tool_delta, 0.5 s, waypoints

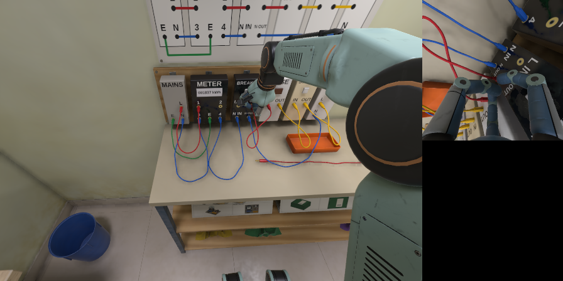R 166 389 553, -3 91 41, -5 -41 91, 11, tips 0 7 121, 15 8 135, -15 8 136. Base. Camera 535, 0 72 70, 100 0 0

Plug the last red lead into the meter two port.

R382413473503477551511t500473511i502501497m498501497 B500500500
